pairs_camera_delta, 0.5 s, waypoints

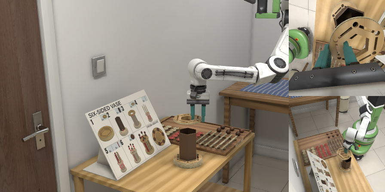R 233 99 1709, 3 96 28, -99 -1 16, 33. Base. Camera 774, -3 -96 -28

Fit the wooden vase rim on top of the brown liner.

position x=-1 y=+27 z=-34 rotation rx=-0.5 ry=-2.4 rz=-0.8 grip=-4 | base forward=+0 left=-1 turn_left=+0.0
